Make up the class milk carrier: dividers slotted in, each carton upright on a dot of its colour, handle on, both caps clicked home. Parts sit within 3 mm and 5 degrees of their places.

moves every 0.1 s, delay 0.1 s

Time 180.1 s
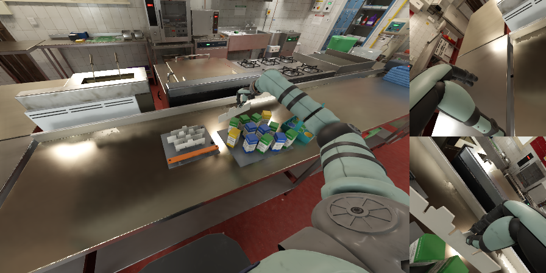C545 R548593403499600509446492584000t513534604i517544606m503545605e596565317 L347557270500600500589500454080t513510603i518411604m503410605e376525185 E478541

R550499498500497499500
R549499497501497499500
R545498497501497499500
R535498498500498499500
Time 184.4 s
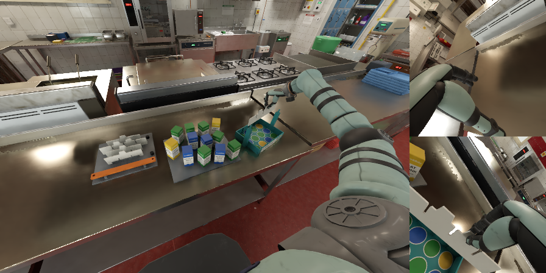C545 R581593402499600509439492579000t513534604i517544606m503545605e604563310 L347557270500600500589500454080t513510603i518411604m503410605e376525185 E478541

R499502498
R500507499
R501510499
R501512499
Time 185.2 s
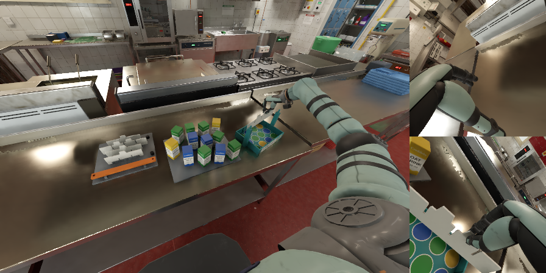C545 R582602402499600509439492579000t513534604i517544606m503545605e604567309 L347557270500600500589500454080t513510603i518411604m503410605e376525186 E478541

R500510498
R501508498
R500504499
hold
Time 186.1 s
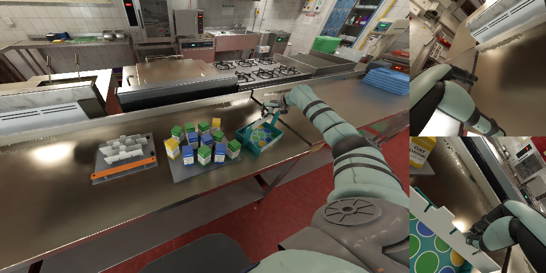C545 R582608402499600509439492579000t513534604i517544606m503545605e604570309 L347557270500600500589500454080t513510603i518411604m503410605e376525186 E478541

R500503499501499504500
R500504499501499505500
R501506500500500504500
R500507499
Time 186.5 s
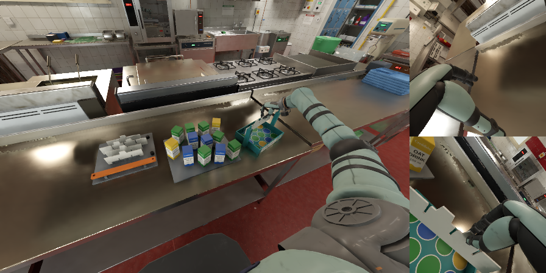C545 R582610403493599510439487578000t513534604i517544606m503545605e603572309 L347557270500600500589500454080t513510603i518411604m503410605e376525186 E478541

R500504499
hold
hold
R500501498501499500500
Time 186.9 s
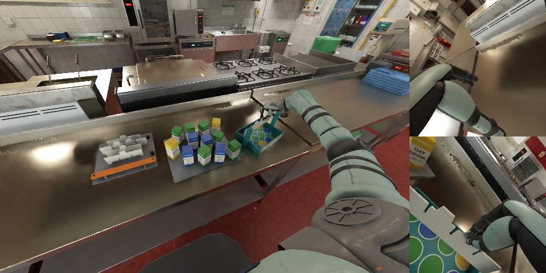C545 R582612403492599510440487579000t513534604i517544606m503545605e602573309 L347557270500600500589500454080t513510603i518411604m503410605e376525186 E478541

R499505498
R499505499
R500503499
R499502498
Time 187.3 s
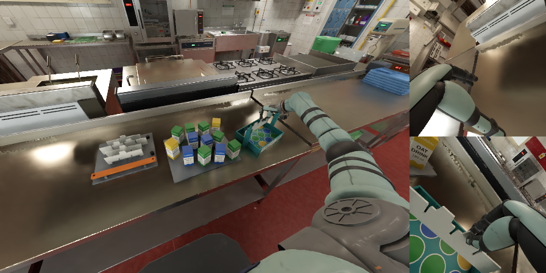C545 R581615403492599511439487578000t513534604i517544606m503545605e602574309 L347557270500600500589500454080t513510603i518411604m503410605e376525186 E478541

R498502497
R499502498
R500503499
R500505499
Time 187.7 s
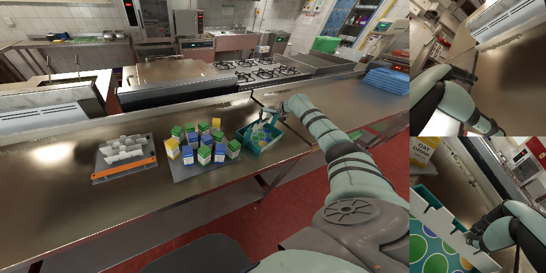C545 R581616402492599510439487578000t513534604i517544606m503545605e602575308 L347557270500600500589500454080t513510603i518411604m503410605e376525186 E478541

R500506499499500501500
R501508500498500502500
R501510500498500502500
R501510500498500502500
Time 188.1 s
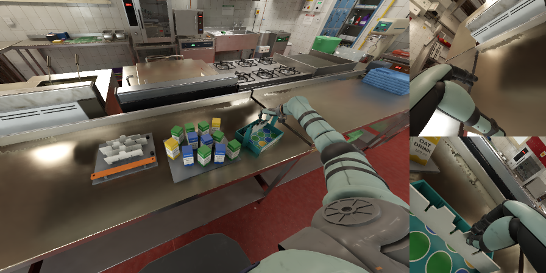C545 R581621403490599509439487578000t513534604i517544606m503545605e600577309 L347557270500600500589500454080t513510603i518411604m503410605e376525186 E478541

R501508500499500502500
R500505499
R500502499
hold
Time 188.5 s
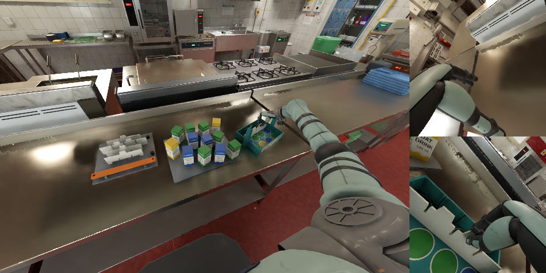C545 R582624403488599507439487578000t513534604i517544606m503545605e597578311 L347557270500600500589500454080t513510603i518411604m503410605e376525186 E478541

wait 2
Rt501506498i500496499m500498499
Rt500499500i500499500m500499500
Ri500501500m500501500
Rt500499500i500502500m500502500
Rt500499500i500503500m500503500
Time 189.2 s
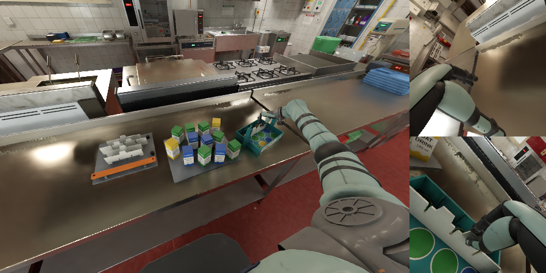C545 R582624403488599507439487578001t513532604i518545606m503545605e597578311 L347557270500600500589500454080t513510603i518411604m503410605e376525186 E478541

Rt500498500i500507501m500503500
Rt500493499i500509498m500507500
Rt500493499i500514499
Rt500496500i500507498
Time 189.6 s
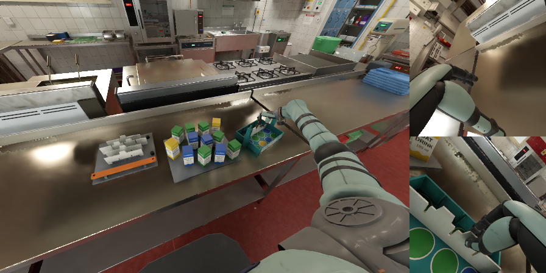C545 R582625403488599507439487578007t513529604i517548607m503549605e597578311 L347557270500600500589500454080t513510603i518411604m503410605e376525186 E478541

Ri500503500
hold
Ri500498500m501500500
R501493498
R501485498
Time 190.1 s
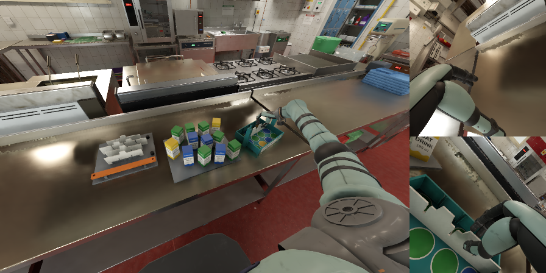C545 R582625403488599507439487578017t513525604i517554605m503554605e597578311 L347557270500600500589500454080t513510603i518411604m503410605e376525186 E478541

R497474498
R490462497
R479462494500501500500
R465473490500502500500
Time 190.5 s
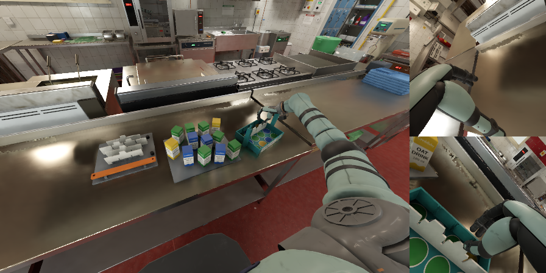C545 R580614402488599507439487578016t513525604i517553605m504554605e600574310 L347557270500600500589500454080t513510603i518411604m503410605e376525185 E478541

R455485487500502500500
R451493486499502500500
R451497487499502500500
R450499487500502500500
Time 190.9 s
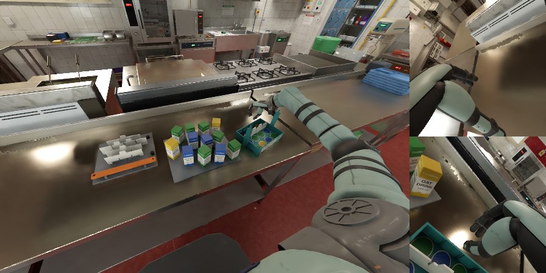C545 R561606398490599507442488581016t513525604i517553605m504554605e604572308 L347557270500600500589500454080t513510603i518411604m503410605e376525186 E478541

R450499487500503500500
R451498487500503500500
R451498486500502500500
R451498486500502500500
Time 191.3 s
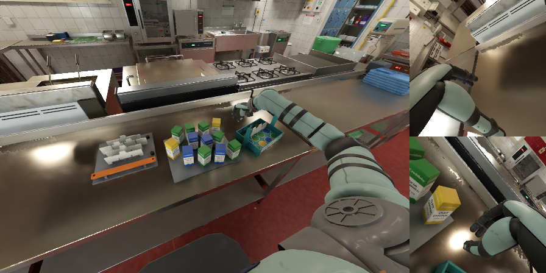C545 R539607392491599507445489583016t513525604i517553605m504554605e600573311 L347557270500600500589500454080t513510603i518411604m503410605e376525186 E478541

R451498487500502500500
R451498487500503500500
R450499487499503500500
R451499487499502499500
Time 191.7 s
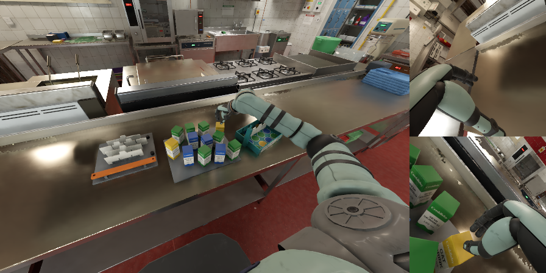C545 R517606386492599508449489585016t513525604i517553605m504554605e590576317 L347557270500600500589500454080t513510603i518411604m503410605e377525186 E478541

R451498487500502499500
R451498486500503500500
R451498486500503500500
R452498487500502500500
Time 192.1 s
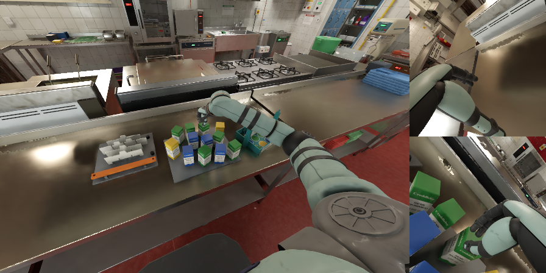C545 R495607380494600507452491587016t513525604i517553605m504554605e574579323 L347557270500600500589500454080t513510603i518411604m503410605e377525186 E478541

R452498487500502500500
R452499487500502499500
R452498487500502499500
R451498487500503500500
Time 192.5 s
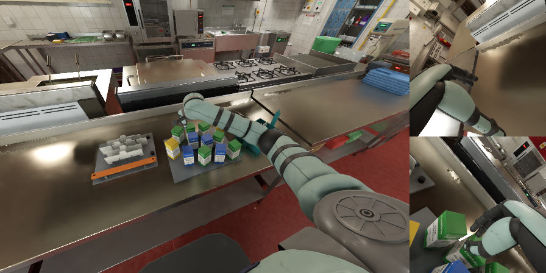C545 R473607374495600507455492589016t513525604i517553605m504554605e555580326 L347557270500600500589500454080t513510603i518411604m503410605e377525186 E478541

R452499486500503500500
R453498487501502500500
R453498487501502500500
R455498487500502500500
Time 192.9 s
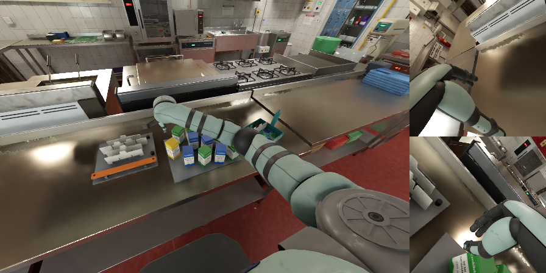C545 R451607368497600507458492591016t513525604i517553605m504554605e533578324 L347557270500600500589500454080t513510603i518411604m503410605e377525185 E478541

R462498489500502500500
R473498492
R485498495500501501500
R495498498
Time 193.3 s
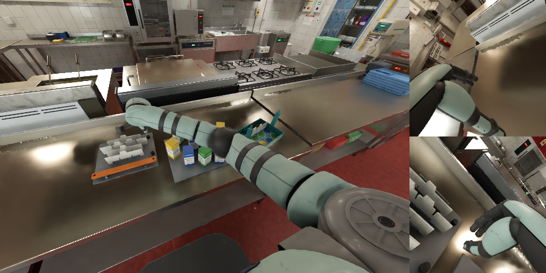C545 R434607364498600507461493592016t513525604i517553605m504554605e516573318 L347557270500600500589500454080t513510603i518411604m503410605e377525186 E478541

hold
R503499500501500500500
hold
hold
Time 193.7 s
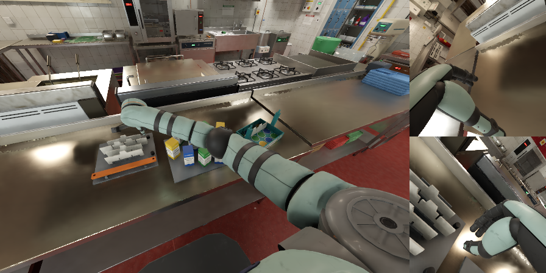C545 R432607363498600507462493592016t513525604i517553605m504554605e514572317 L347557270500600500589500454080t513510603i518411604m503410605e377525186 E478541

hold
hold
R503498500
hold
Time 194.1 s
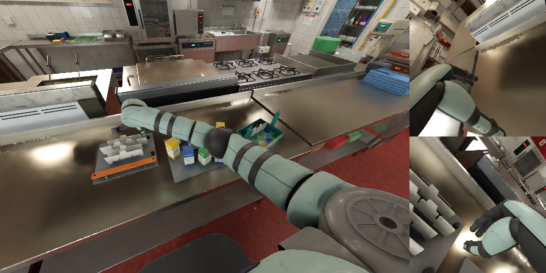C545 R432607363498600507462492592016t513525604i517553605m504554605e514572317 L347557270500600500589500454080t513510603i518411604m503410605e377525186 E478541

hold
hold
B501501500
B504508500
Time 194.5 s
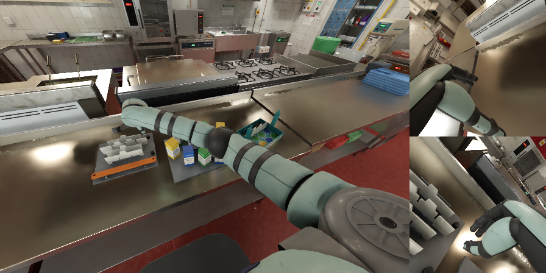C545 R432607364498600507462492592016t513525604i517553605m504554605e514572317 L347557270500600500589500454080t513510603i518411604m503410605e377525186 E478541

B511522500
B518534500
B521540500
B520539500
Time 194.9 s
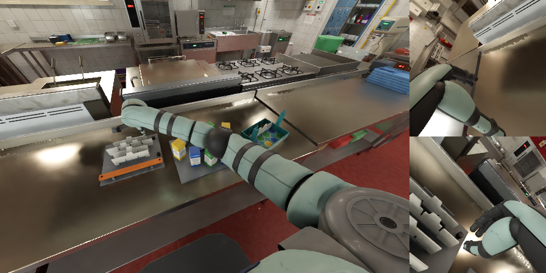C545 R431606364497600507462492592016t513525604i517553605m504554605e514572317 L346556270499600500589501454080t513510603i518411604m503410605e377525186 E478541

B516532500
B510518500
hold
hold
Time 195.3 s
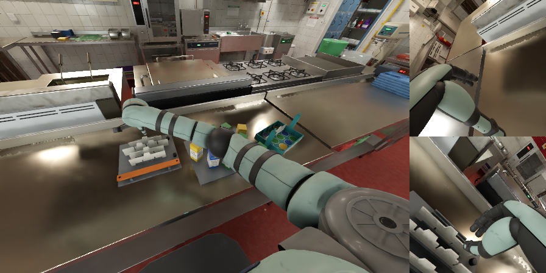C545 R435607364499600507462493592016t513525604i517553605m504554605e520572317 L349558270501600500589499454080t513510603i518411604m503410605e382525185 E478541

hold
hold
hold
hold
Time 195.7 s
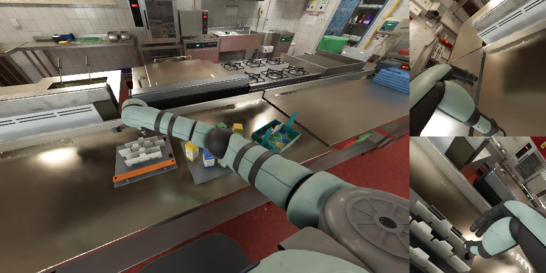C545 R431606364497600507462492592016t513525604i517553605m504554605e512572317 L346556270499600500589500454080t513510603i518411604m503410605e375525186 E478541

hold
hold
hold
hold
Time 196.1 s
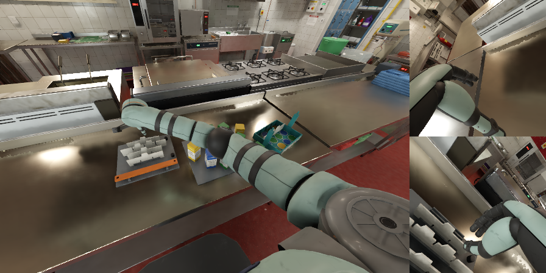C545 R433607364498600507462492592016t513525604i517553605m504554605e515572317 L347557270500600500589500454080t513510603i518411604m503410605e378525186 E478541

R501504499
R500510499
R501517499
R503520499499501500500
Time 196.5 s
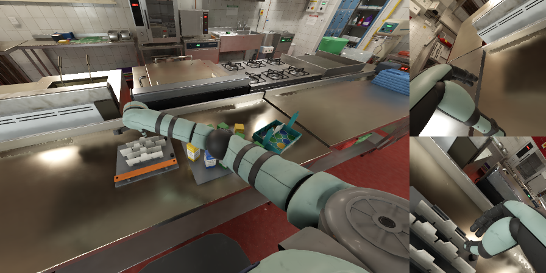C545 R432610364498600507462492592016t513525604i517553605m504554605e514573317 L347557270500600500589500454080t513510603i518411604m503410605e377525186 E478541

R504517498
R504512498500500501500
R503505499
hold
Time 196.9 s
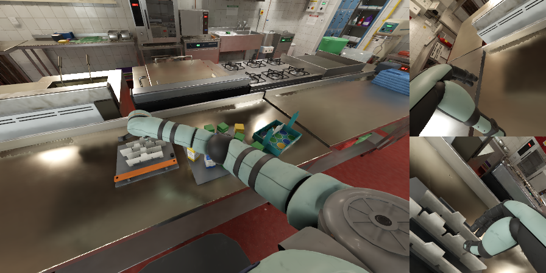C545 R433617363497600507462493592016t513525604i517553605m504554605e515577316 L347557270500600500589500454080t513510603i518411604m503410605e377525186 E478541

R501499499
hold
R501499499
R500504500
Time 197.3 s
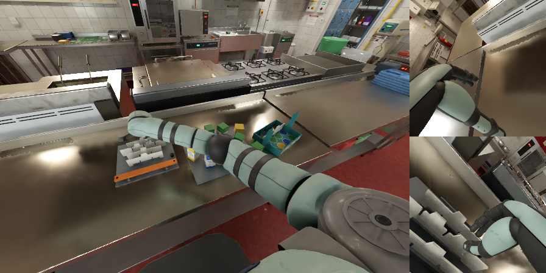C545 R433618363497600507462493592016t513525604i517553605m504554605e515577316 L347557270500600500589500454080t513510603i518411604m503410605e377525186 E478541

R499509500
R500511499500499500500
R501511499
R501506499
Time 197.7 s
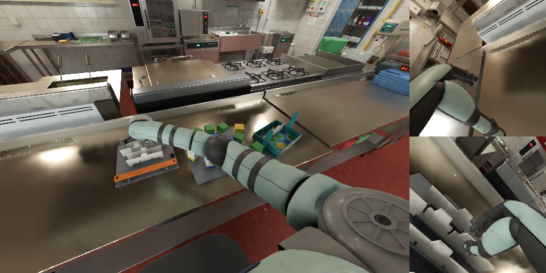C545 R432623363497600506462493592016t513525604i517553605m504554605e514578314 L347557270500600500589500454080t513510603i518411604m503410605e377525186 E478541

R502501500
hold
hold
Rt500502500i500497500m500498500
Rt500505500i500495500m500496500
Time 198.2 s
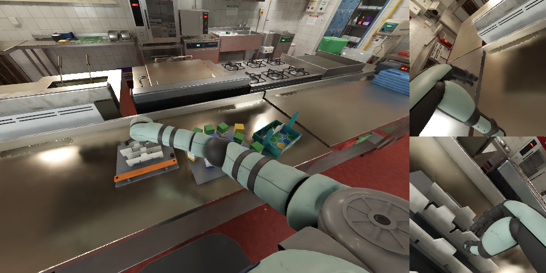C545 R432624364497600506462493592016t513525604i517553605m504554605e514579314 L347557270500600500589500454080t513510603i518411604m503410605e377525186 E478541

Rm500496500
Rt500504500i500495500m500496500
Rt500504500i500495500m500496500
Rt500504500i500495500m500496500
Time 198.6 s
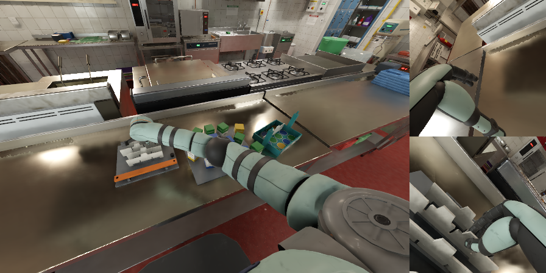C545 R432624364497600506462493592007t513529604i517548605m504550605e514579314 L347557270500600500589500454080t513510603i518411604m503410605e377525186 E478541

Rt500504500i500495500m500495500
Rt500502500m500495500
Ri500497499m499500500
Rt501507498i500495498m500500499
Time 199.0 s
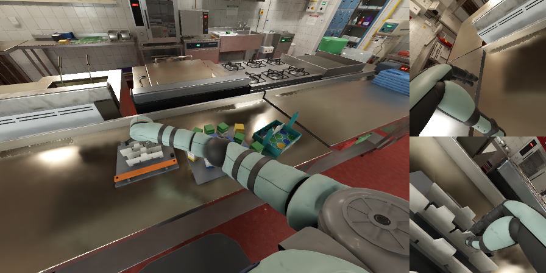C545 R432624364497600506462493592001t513532605i517545606m504545606e514579314 L347557270500600500589500454080t513510603i518411604m503410605e377525186 E478541

Rt501513495i500493497m500499498
Rt502516493i499492496m500497498
hold
Rt501515494
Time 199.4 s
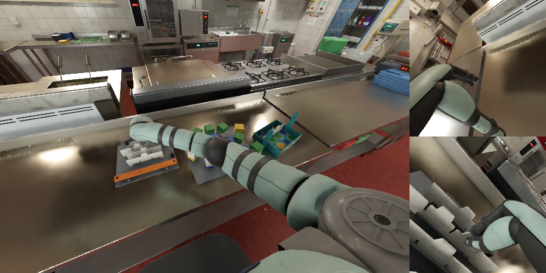C545 R432624364497600506462493592000t513532604i517542605m503544604e514579314 L347557270500600500589500454080t513510603i518411604m503410605e377525186 E478541

Rt501514495i500493497
hold
hold
Rt503514495i500496499
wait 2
Ri499494498
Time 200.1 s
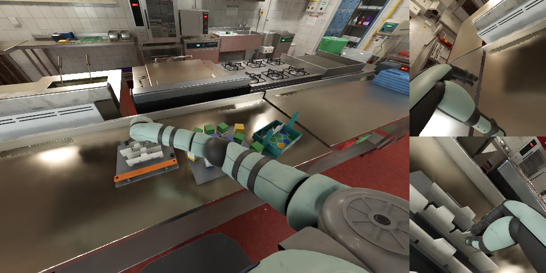C545 R432624364497600506462493592000t513533604i518543606m503544604e514579314 L347557270500600500589500454080t513510603i518411604m503410605e377525186 E478541

Rt501513495
hold
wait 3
R501488499
R501477499
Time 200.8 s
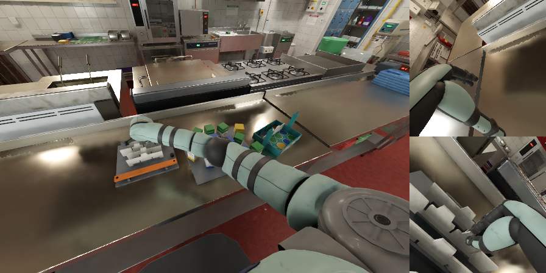C545 R432623364498600506462493592000t513533604i518544606m503544604e514579314 L347557270500600500589500454080t513510603i518411604m503410605e377525186 E478541

R502464499
R502453499e500481508
R502446499e498476508
R503445499e497476507
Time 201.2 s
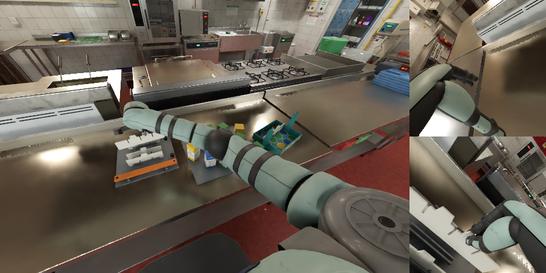C545 R432606363497600507461493592000t513533604i518544606m503545604e514574317 L347557270500600500589500454080t513510603i518411604m503410605e377525186 E478541

R508447500
R516451501
R531463503500499500500
R545478505500498500500
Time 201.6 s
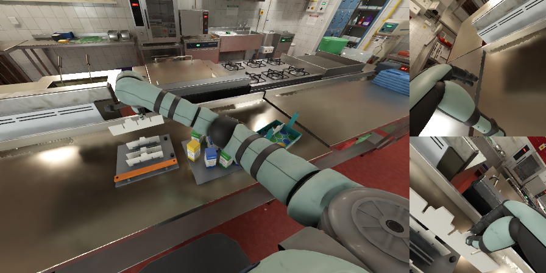C545 R437584364497600507461493592000t513533604i518544606m503545604e516565321 L347557270500600500589500454080t513510603i518411604m503410605e377525186 E478541

R553490507500498499500
R555497507500498499500e545512511
R555500506500498499500
R554500506500498499500
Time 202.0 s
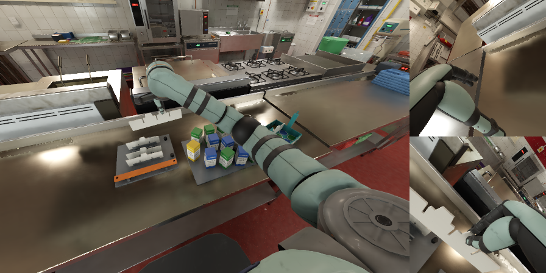C545 R459581367497600508458492590000t513533604i518544606m503545604e534570327 L347557270500600500589500454080t513510603i518411604m503410605e377525185 E478541

R554500506499498499500
R555500506499498499500
R555500507
R555500507500498499500
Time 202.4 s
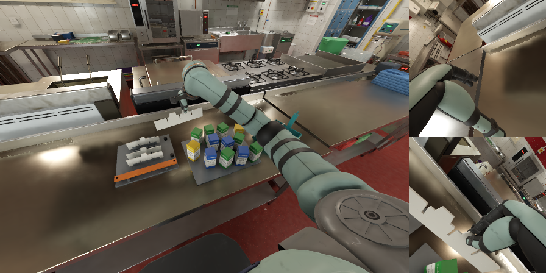C545 R483581371498600508455492589000t513533604i518544606m503545604e555574328 L347557270500600500589500454080t513510603i518411604m503410605e377525185 E478541

R555500507
R555500506499498499500
R554499506499498499500
R554499506500498500500e537503484
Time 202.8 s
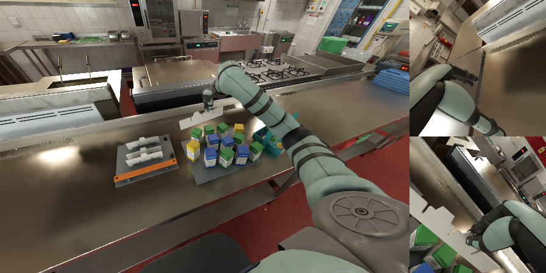C545 R506581374498600507452493587000t513533604i518544606m503545604e575575324 L347557270500600500589500454080t513510603i518411604m503410605e377525185 E478541

R554499506500498500500e534504482
R553499506500498499500
R553499506500498499500
R554499506500498499500
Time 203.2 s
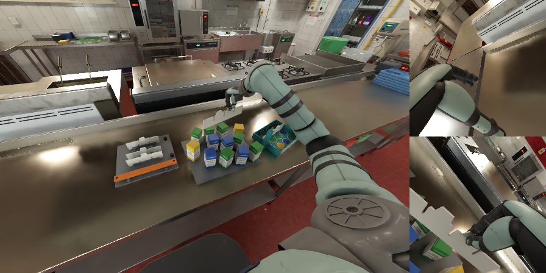C545 R530581377498600508449493586000t513533604i518544606m503545604e592576316 L347557270500600500589500454080t513510603i518411604m503410605e377525186 E478541

R554499507e522501482
R553499507500498499500e518502483
R552499506500498499500e516500485
R553499506501498499500e514499486
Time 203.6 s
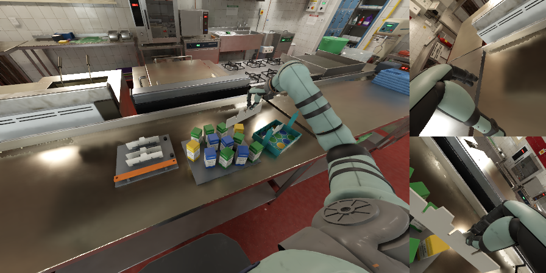C545 R554581381498600508446493584000t513533604i518544606m503545604e603575308 L347557270500600500589500454080t513510603i518411604m503410605e376525186 E478541

R553499506e512499488
R553499505500499499500e509497491
R553499505500498499500e506496495
R552499506500498499500e504494498
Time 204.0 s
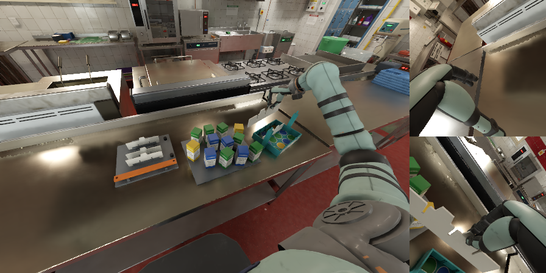C545 R577581384498600508444492582000t513533604i518544606m503545604e608575302 L347557270500600500589500454080t513510603i518411604m503410605e376525186 E478541

R552499506500498499500e502493501
R552499506500498498500
R550504506500498498500
R547511505
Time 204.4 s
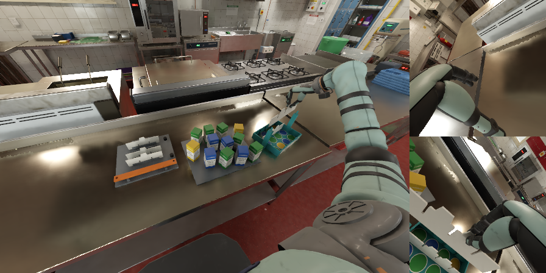C545 R601581388499600508441493580000t513533604i518544606m503545604e610572302 L347557270500600500589500454080t513510603i518411604m503410605e376525186 E478541

R535523504500499499500
R521535502
R510542501
R502542500
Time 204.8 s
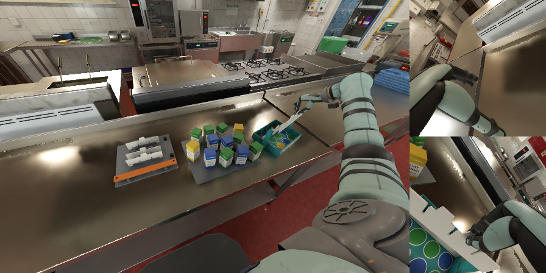C545 R614594390499600509439493579000t513533604i518544606m503545604e608571304 L347557270500600500589500454080t513510603i518411604m503410605e376525186 E478541

R499533499
R499523498
R499511498
hold
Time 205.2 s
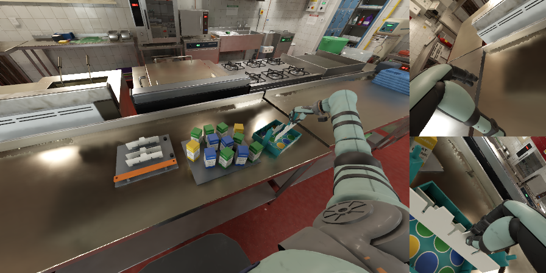C545 R615608390500600508439493579000t513533604i518544606m503545604e606578302 L347557270500600500589500454080t513510603i518411604m503410605e376525186 E478541

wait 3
R499498499
R498498499
hold
hold
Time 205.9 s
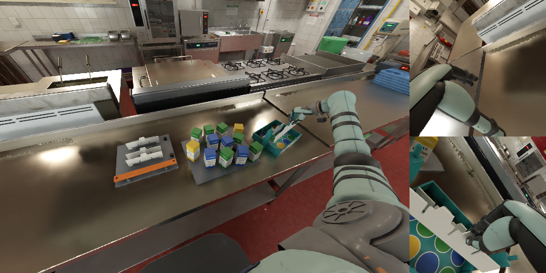C545 R614608390500600508439493579000t513533604i518544606m503545604e606579302 L347557270500600500589500454080t513510603i518411604m503410605e376525186 E478541

R500500499502501502500
R501503499503501504500
R501508499502501504500
R501510499
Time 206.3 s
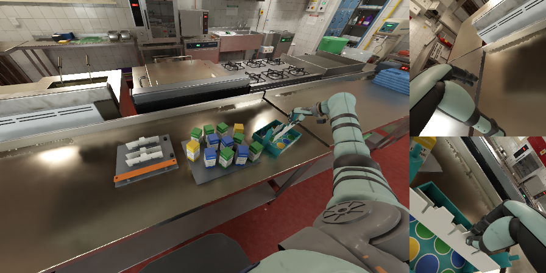C545 R614609390497599511440490580000t513533604i518544606m503545604e606580302 L347557270500600500589500454080t513510603i518411604m503410605e376525186 E478541

R500505499501500501500
hold
hold
R500502498
